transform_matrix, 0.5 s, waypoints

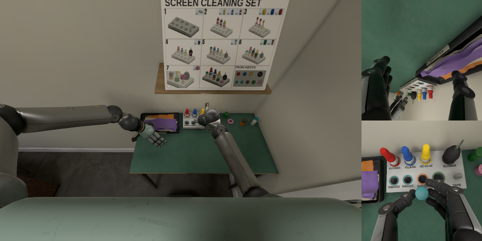R 600 -140 109, 49 0 -87, 1 -100 0, 20, tips 0 -20 145, 23 16 147, 0 19 147, -23 15 146. L 517 150 94, 23 -39 -89, 85 52 -1, 126, tips 0 75 145, 23 -74 147, 0 -74 147, -23 -74 147. Base. Head 0 54. Camera 128 1 784, 58 0 -81, 0 -100 0
right matrix: 0.869 0.009 0.494 0.600 0.008 -1.000 0.004 -0.140 0.494 0.000 -0.869 0.109; gripper: 0.020; thumb: 0.000 -0.020 0.145; index: 0.023 0.016 0.147; middle: 0.000 0.019 0.147; ring: -0.023 0.015 0.146
left matrix: -0.466 0.854 0.232 0.517 0.758 0.520 -0.393 0.150 -0.456 -0.007 -0.890 0.094; gripper: 0.126; thumb: 0.000 0.075 0.145; index: 0.023 -0.074 0.147; middle: 0.000 -0.074 0.147; ring: -0.023 -0.074 0.147
base: 0.000 0.000 0.000
head: 0.001 0.948

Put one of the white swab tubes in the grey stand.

right matrix: 0.858 0.142 0.494 0.630 0.124 -0.990 0.068 -0.060 0.498 0.003 -0.867 0.104; gripper: 0.006; thumb: 0.000 -0.018 0.145; middle: 0.000 0.015 0.146; ring: -0.023 0.017 0.147
left matrix: -0.459 0.857 0.235 0.518 0.764 0.516 -0.388 0.150 -0.453 0.002 -0.891 0.094; middle: 0.000 -0.073 0.147
